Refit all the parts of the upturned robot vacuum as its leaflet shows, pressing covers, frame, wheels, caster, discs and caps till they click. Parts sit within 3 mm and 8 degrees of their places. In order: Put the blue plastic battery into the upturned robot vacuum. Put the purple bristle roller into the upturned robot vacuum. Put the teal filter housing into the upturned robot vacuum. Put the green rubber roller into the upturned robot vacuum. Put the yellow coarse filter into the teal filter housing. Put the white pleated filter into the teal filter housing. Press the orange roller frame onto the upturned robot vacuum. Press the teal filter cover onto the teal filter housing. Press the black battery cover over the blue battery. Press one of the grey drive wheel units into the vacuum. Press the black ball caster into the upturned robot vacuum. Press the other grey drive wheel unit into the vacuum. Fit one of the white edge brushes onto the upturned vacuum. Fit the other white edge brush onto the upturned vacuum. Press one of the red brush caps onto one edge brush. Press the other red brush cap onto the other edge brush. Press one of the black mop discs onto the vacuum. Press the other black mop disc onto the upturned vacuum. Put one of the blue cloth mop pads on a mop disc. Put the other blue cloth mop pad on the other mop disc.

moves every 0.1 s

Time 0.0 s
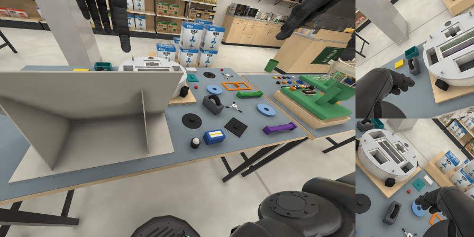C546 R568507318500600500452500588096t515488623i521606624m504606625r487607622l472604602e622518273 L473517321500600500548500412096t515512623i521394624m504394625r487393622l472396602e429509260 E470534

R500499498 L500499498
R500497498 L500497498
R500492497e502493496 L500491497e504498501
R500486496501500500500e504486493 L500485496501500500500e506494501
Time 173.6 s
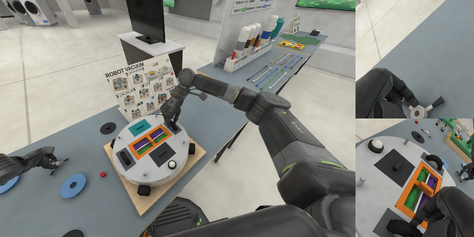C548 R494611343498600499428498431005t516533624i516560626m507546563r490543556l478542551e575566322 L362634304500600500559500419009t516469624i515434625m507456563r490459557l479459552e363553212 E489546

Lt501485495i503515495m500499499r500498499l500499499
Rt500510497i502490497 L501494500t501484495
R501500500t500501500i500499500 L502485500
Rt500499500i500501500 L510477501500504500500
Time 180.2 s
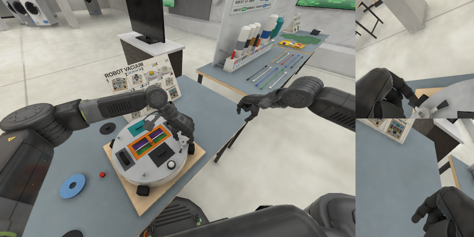C548 R576598344500600500464500593021t515522624i515572625m506544574r490540566l478539560e633549260 L505606318499600500404499528021t515478624i516426625m507456565r490457558l478459553e412559298 E489546

L472466498500488500500i499498500m500502508r500502507l501502505e469478487
L455471497500480500500m500500506l500501503e454481476
L445477497500476500500m500500504r500499503l500500503e447483467
L445482497499476499500m500500503r500500502l500500502e449486462
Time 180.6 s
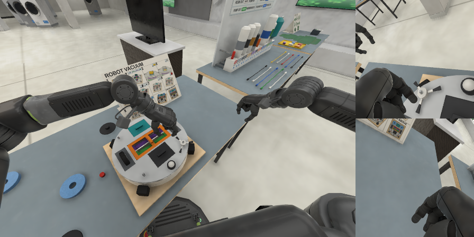C548 R576597344500600500464500593021t515522624i515572625m506544574r490540566l478539560e633549260 L486595318500600500400500500024t515480624i515426625m507457573r490459564l478460557e395551289 E489546

L453487497499479500500
L464492498500483500500
L474497498500488500500r500501501l501500501
L485499499500494500500
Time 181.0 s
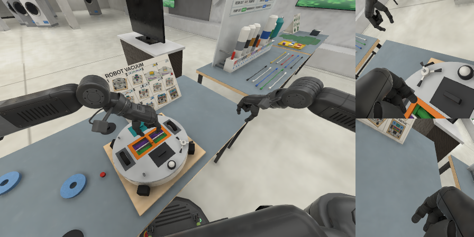C548 R576598344500600500464500593021t515522624i515572625m506544574r490540566l478539560e634549260 L473592317501600500403500477024t515480624i515426625m507457574r490460566l479460559e382548277 E489546

hold
hold
hold
B500500503
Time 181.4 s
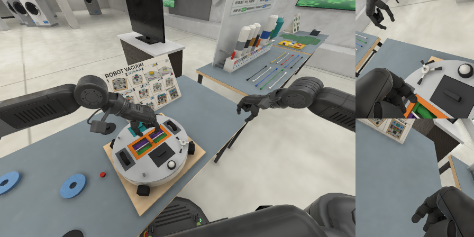C548 R576598344500600500464500593021t515522624i515572625m506544574r490540566l478539560e633549260 L472593317500600500403500477024t515480624i515426625m507457574r490460566l479460559e381548276 E489546

L499499499 B499498510
B499496521
B498493533
B498491544
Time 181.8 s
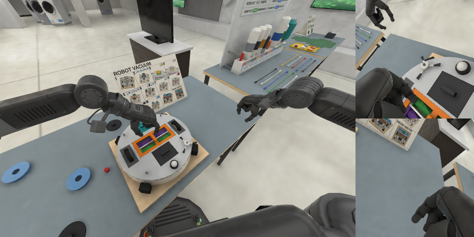C548 R576598344500600500464500593021t515522624i515572625m506544574r490540566l478539560e634549258 L472593317500600500403500477024t515480624i515426625m507457574r490460566l479460559e381548278 E489546

B497489552
B497488560
B497486567
B497485573
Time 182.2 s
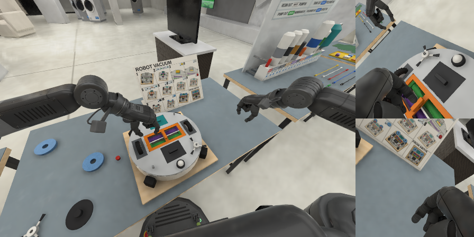C548 R576598344500600500464500593021t515522624i515572625m506544574r490540566l478539560e634549256 L472592317500600500403500477024t515480624i515426625m507457574r490460566l479460559e381548279 E489546

B496485577
B496484579
B497484579
B497485577
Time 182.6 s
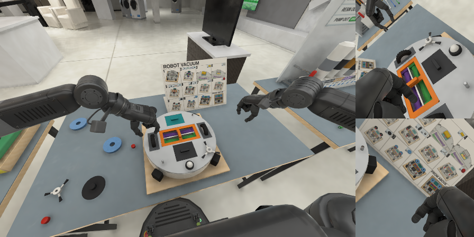C548 R576598344500600500464500593021t515522624i515572625m506544574r490540566l478539560e633549256 L472592317500600500403500477024t515480624i515426625m507457574r490460566l479460559e381548280 E489546

B497485573
B497486568
B497488561
B497490553
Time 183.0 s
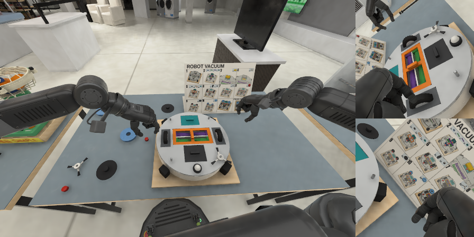C548 R576598344500600500464500593021t515522624i515572625m506544574r490540566l478539560e633549257 L472592317500600500403500477024t515480624i515426625m507457574r490460566l479460559e381548278 E489546

B497491544
B498493534
B499495523
B500498512
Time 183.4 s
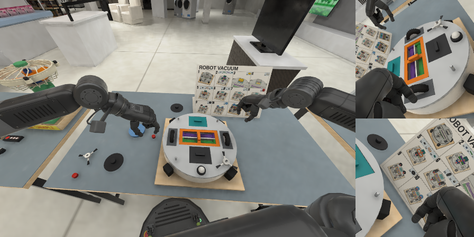C548 R576598344500600500464500593021t515522624i515572625m506544574r490540566l478539560e633549260 L472592317500600500403500477024t515480624i515426625m507457574r490460566l479460559e380548276 E489546

hold
hold
hold
hold
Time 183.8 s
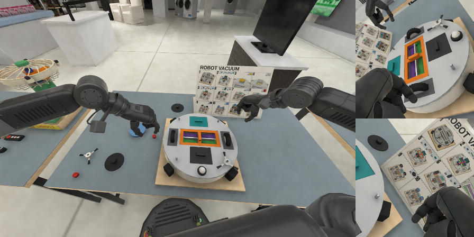C548 R576598344500600500464500593021t515522624i515572625m506544574r490540566l478539560e634549260 L472593317500600500403500477024t515480624i515426625m507457574r490460566l479460559e381548276 E489546

L498500499500499500500
L487504499500494500500
L473509499500489500500
L460513498500483500500
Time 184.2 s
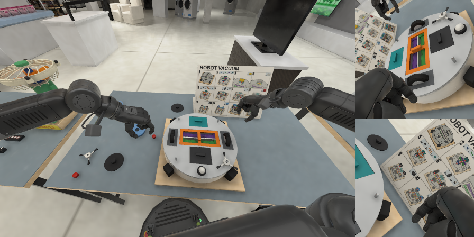C548 R576598344500600500464500593021t515522624i515572625m506544574r490540566l478539560e633549260 L465595317500600500406500467024t515480624i515426625m507457574r490460566l479460559e377549271 E489546

L451516497500479500500
L445519497500475500500
L443520497500474500500e478504449
L442521497500473500500e482502449
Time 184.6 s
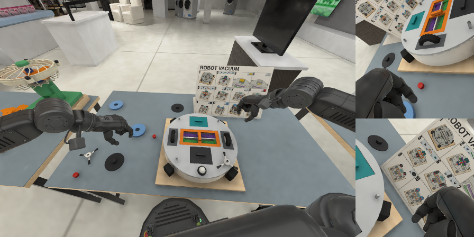C548 R576598344500600500464500593021t515522624i515572625m506544574r490540566l478539560e634549260 L442603316501600500424500435024t515480624i515426625m507457574r490460566l479460559e367552252 E489546

L441521498500473500500
L442521498500474501500
L441520498500474501500
L442520498500474500500
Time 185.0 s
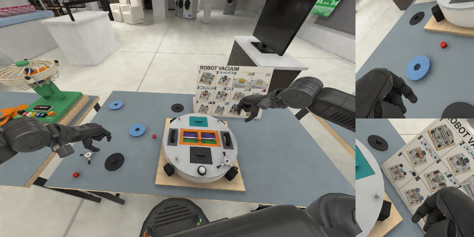C548 R576598344500600500464500593021t515522624i515572625m506544574r490540566l478539560e634549260 L418612316501600500454500411024t515480624i515426625m507457574r490460566l479460559e362554233 E489546

L442521498500474500500
L449519498500477501500
L456517499500480501500
L466515499500484501500
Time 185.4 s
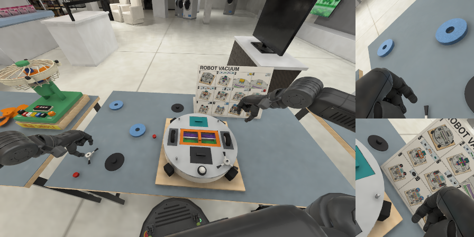C548 R576598344500600500464500593021t515522624i515572625m506544574r490540566l478539560e634549260 L397620315501600500485500401024t515480624i515426625m507457574r490460566l479460559e362554223 E489546

L476512499500489501500
L488507500
hold
L500500501500500500500
hold
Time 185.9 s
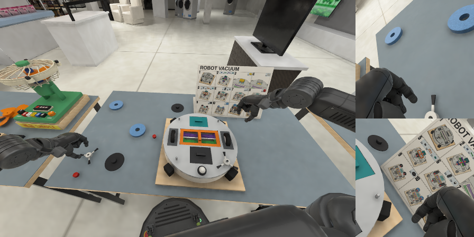C548 R576598344500600500464500593021t515522624i515572625m506544574r490540566l478539560e634549260 L393623315500600500492500400024t515480624i515426625m507457574r490460566l479460559e362554221 E489546

L500501500
L500509501500499500500
L499518502
L499521502
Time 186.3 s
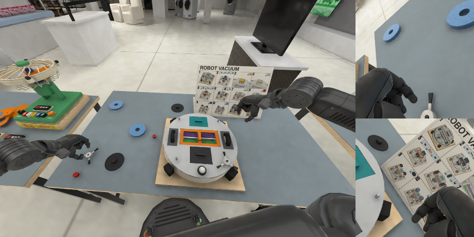C548 R576598344500600500464500593021t515522624i515572625m506544574r490540566l478539560e634549260 L393628316500600500493500400024t515480624i515426625m507457574r490460566l479460559e362555222 E489546

L499519501t500497500i500503500
L500514500t500495500i500505500
L500510500i500505500
L500506500t500496500i500505500
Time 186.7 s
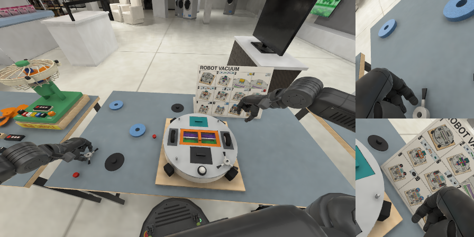C548 R576598344500600500464500593021t515522624i515572625m506544574r490540566l478539560e634549260 L393634315500600500493500400017t515476624i515430625m507457574r490460566l479460559e362557224 E489546

L500503500t500496500i500505500
Lt500496500i500505500
Lt500496500i500505500
Lt500499500i500501500
Lt500494498i501506498m500499499
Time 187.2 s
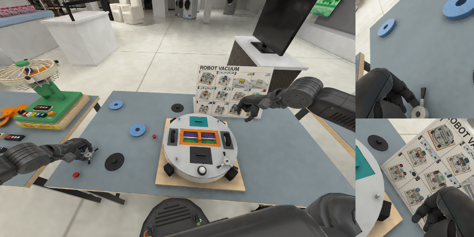C548 R576598344500600500464500593021t515522624i515572625m506544574r490540566l478539560e634549260 L393634315500600500493500400012t515473625i515434626m507457574r490460566l479460559e362557224 E489546

Lt501488497i502513496m500500497r500500497l500500498
Lt502483495i503517494
Lm500500497r500500497l500500497
Lt501486496i502513496m500500497r500500497
